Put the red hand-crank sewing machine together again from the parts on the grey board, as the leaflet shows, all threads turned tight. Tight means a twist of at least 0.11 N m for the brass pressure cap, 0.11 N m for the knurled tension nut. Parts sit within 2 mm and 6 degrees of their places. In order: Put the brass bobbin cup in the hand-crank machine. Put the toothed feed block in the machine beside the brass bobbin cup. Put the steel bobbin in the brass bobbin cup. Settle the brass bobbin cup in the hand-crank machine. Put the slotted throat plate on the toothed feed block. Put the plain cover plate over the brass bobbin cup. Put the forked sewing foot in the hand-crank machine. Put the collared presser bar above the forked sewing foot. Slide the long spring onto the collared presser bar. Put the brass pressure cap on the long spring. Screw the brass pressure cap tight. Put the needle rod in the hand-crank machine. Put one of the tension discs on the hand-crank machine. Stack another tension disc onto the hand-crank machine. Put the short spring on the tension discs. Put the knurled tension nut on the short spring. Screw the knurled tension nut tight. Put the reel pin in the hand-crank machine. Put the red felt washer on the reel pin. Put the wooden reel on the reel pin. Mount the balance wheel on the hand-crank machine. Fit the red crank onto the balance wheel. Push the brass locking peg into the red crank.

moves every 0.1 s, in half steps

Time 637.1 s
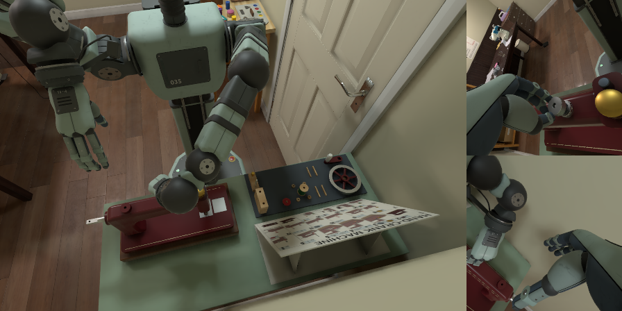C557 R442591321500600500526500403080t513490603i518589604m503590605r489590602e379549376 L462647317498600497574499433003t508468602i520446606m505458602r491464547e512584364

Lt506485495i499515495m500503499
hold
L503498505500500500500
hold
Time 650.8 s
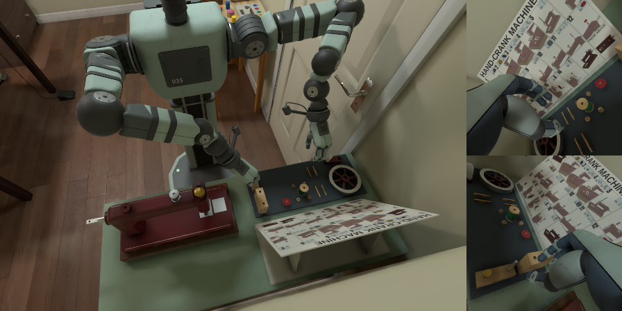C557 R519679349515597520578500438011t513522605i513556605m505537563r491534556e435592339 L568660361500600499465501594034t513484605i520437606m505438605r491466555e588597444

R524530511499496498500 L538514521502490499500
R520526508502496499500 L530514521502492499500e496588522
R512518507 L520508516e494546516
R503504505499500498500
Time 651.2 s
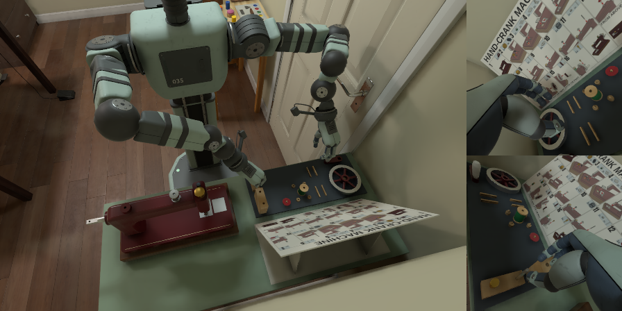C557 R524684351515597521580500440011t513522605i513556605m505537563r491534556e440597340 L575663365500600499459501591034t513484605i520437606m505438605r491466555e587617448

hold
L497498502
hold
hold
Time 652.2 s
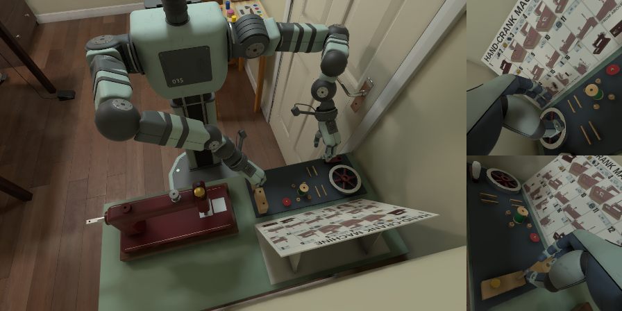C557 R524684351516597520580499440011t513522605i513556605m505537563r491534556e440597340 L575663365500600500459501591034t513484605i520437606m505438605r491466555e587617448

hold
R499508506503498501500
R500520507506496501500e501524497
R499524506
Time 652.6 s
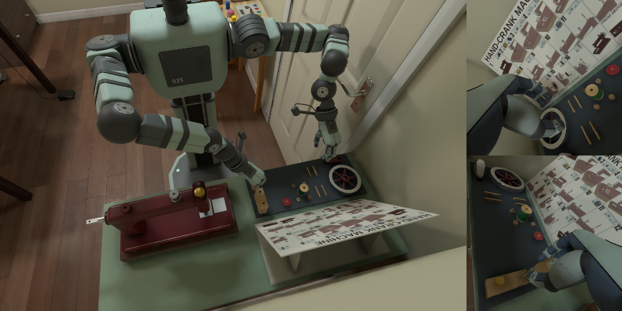C557 R524687352515596523581502441011t513522605i513556605m505537563r491534556e440599340 L575663365500600499459501591034t513484605i520437606m505438605r491466555e587617448

R498522504
R498520504
R497516502
hold
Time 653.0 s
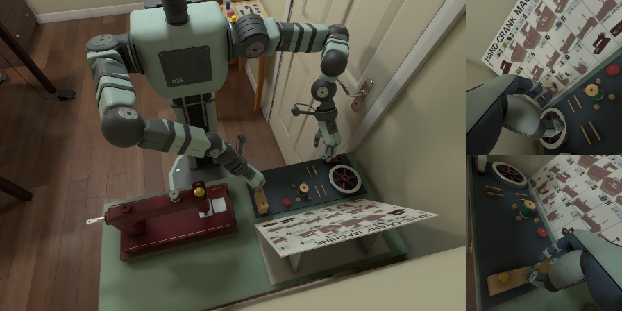C557 R524691352515596523581501442011t513522605i513556605m505537563r491534556e441603340 L575663365500600500459501591034t513484605i520437606m505438605r491466555e587617449

hold
hold
R499498498
hold
hold
R498498501
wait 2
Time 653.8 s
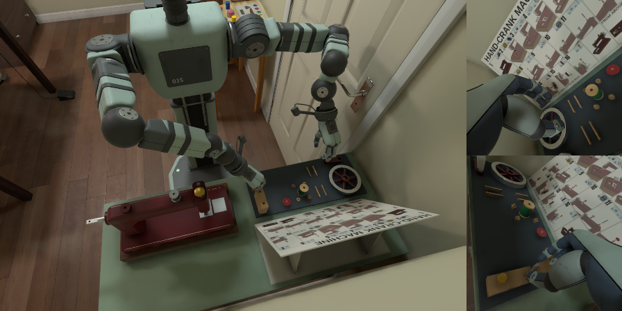C557 R524691352515596523581501442011t513522605i513556605m505537563r491534556e441603340 L575663365500600500459501591034t513484605i520437606m505438605r491466555e587617449

Rt500505500i500498501
Rt500507500i500496501
Ri500495500
Rt500506500i501493500
Rt500505500i501493500
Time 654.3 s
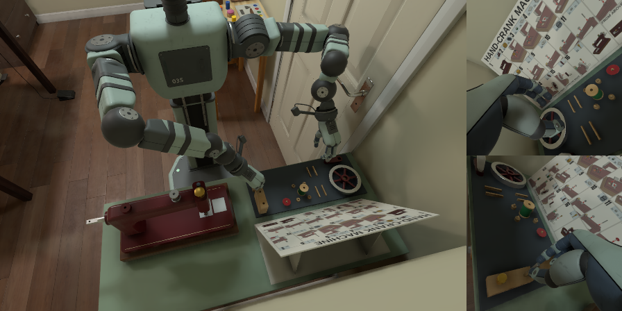C557 R524691352515596523581501442002t513529605i513551606m505537563r491534556e441603340 L575663365500600500459501591034t513484605i520437606m505438605r491466555e587617449

Rt500505500i501494500
Rt500506500i501493499
Rt500503498
Rt500504498m500500498r500500498
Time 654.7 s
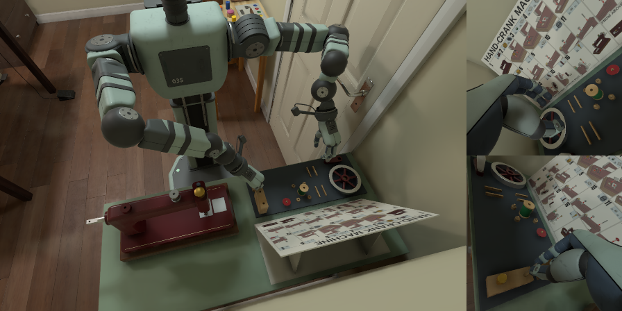C557 R524691352515596523581501442000t513532606i514547606m505537563r491534556e441603340 L575663365500600500459501591034t513484605i520437606m505438605r491466555e587617449

hold
Rm500500497r500500498
Rt501504499i500496498r500500498
hold
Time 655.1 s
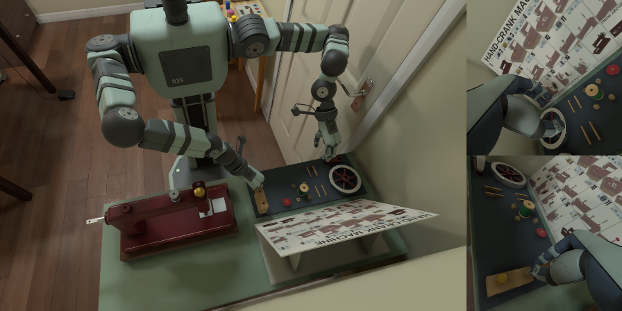C557 R524691352515596523581501441000t512531605i514546606m505537560r491534553e441603340 L575663365500600500459501591034t513484605i520437606m505438605r491466555e587617449

Rt501505498m500500499
Rt501506498i501495498m500500499
Rm500500498r500501499
hold
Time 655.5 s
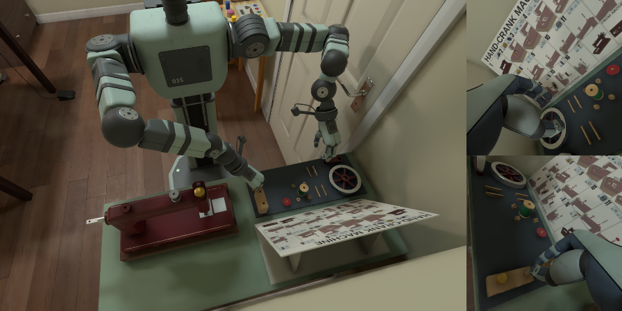C557 R524691352515596523581501442000t513532604i514546606m505537558r491534552e441603340 L575663365500600500459501591034t513484605i520437606m505438605r491466555e587617449

hold
R498486501
R497474502
R497468502
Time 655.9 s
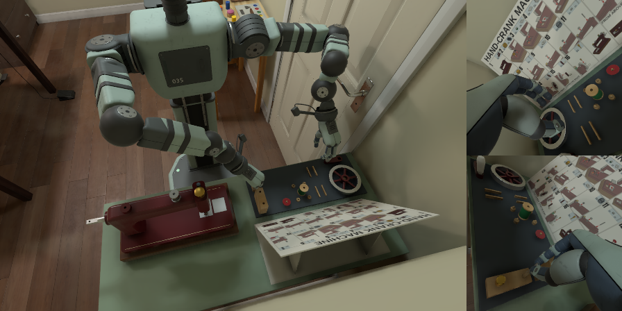C557 R524689352515596523581501442000t513532604i514546606m505537557r491535551e440601340 L575663365500600500459500591034t513484605i520437606m505438605r491466555e587617449

R496466501
R493466500
R484466498
R471462496
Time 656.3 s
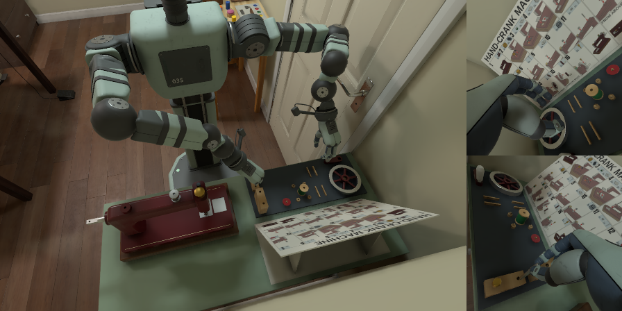C557 R523681351515596523581501441000t513532604i514546606m505537557r491535551e438595339 L575663365500600500459501591034t513484605i520437606m505438605r491466555e587617449

R457456493
R443446490e438462491
R432440488
R425438485
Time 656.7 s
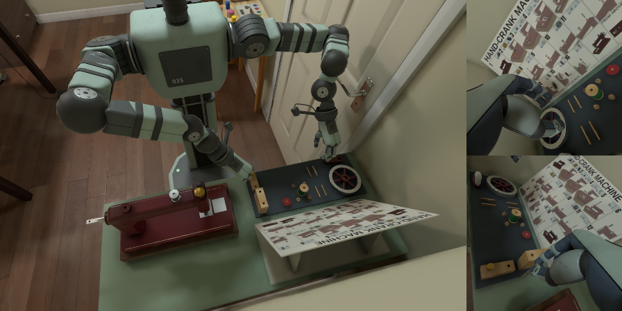C557 R511670349515596523581501441000t513532604i514546606m505537557r491535551e425586338 L575663365500600500459500591034t513484605i520437606m505438605r491466555e587617448

R422436484500498500500
R421436483
R420438481
R422438480
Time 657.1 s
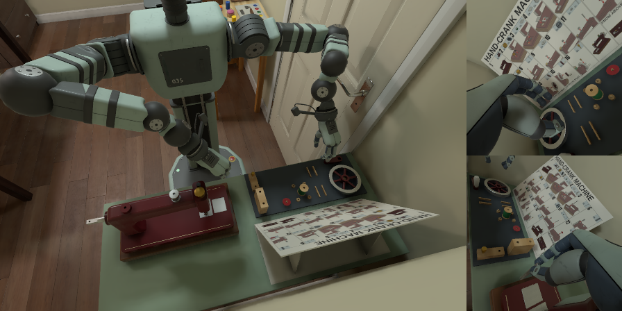C557 R494656344515596522581501442000t513532604i514546606m505537557r491535551e405576341 L575663365500600500459501591034t513484605i520437606m505438605r491466555e587617449

R422438480e402482529
R422442477500498500500e405490534
R422442473e411490540
R420444469
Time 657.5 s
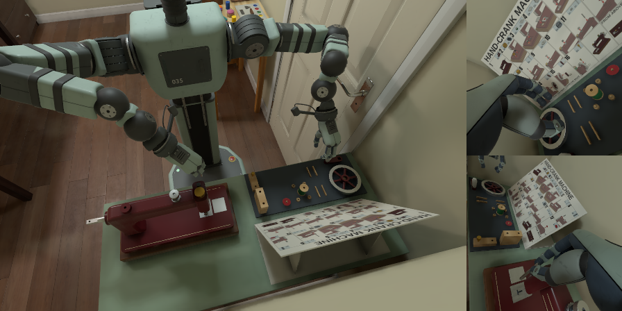C557 R477643338515596522582500443000t513532604i514546606m505537557r491535551e383572349 L575663365500600500459501591034t513484605i520437606m505438605r491466555e587617449

R420448467
R421456461500500500500
R420462455
R418474449500498500500
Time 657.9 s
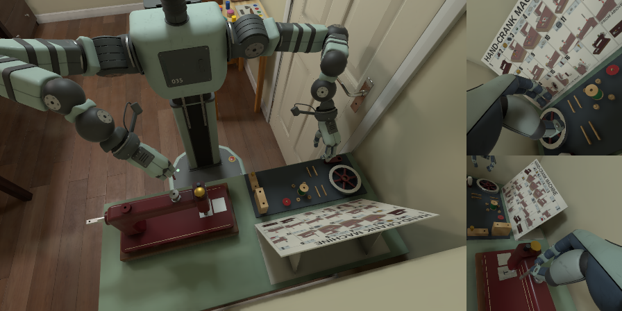C557 R459633329515596522582500443000t513532604i514546606m505537557r491535551e367574358 L575663365500600499459501591034t513484605i520437606m505438605r491466555e587617449

R418482446
R420494445
R423502446
R433506451
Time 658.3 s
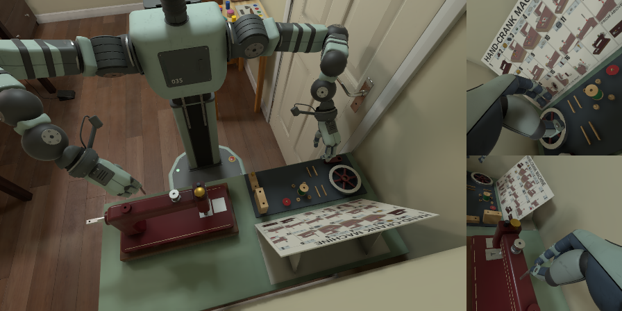C557 R442631316515596522583500444000t513532604i514546606m505537557r491535551e360578363 L575663365500600500459501591034t513484605i520437606m505438605r491466555e587617449

R443508458
R458506470e496512498
R468506478
R482504488
